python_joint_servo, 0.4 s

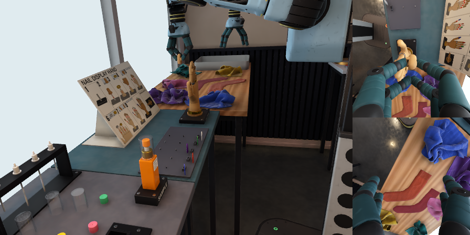R joints 94 74 -84 97 92 -99 -25, 462 -402 1118, 0 0 -100, 67 74 0, 112, tips 19 -66 131, 19 66 131, -19 66 131, -19 -66 131. L joints 106 15 -103 72 -71 88 67, 526 46 1120, -4 0 -100, 98 21 -4, 11, tips 18 14 129, 19 -13 130, -19 -5 127, -19 4 127. Torso joints 790. Base. Camera -27 976 1275, 51 -78 -36, -85 -52 -7
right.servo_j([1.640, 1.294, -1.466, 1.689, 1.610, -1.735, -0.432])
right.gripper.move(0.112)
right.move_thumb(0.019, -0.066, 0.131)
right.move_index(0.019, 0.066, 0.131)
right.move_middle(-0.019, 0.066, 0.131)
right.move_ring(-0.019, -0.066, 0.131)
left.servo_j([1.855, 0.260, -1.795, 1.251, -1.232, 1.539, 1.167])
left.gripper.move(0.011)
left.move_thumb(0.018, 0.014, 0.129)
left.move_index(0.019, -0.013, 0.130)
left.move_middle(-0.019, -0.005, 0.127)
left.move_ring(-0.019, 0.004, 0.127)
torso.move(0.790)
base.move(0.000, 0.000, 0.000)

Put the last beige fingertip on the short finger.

right.servo_j([1.640, 1.293, -1.466, 1.692, 1.611, -1.736, -0.429])
left.servo_j([1.777, -0.110, -1.780, 0.818, -1.228, 1.561, 1.133])
left.gripper.move(0.000)
left.move_thumb(0.018, -0.014, 0.112)
left.move_index(0.019, 0.028, 0.097)
left.move_middle(-0.019, 0.028, 0.099)
left.move_ring(-0.019, -0.028, 0.099)
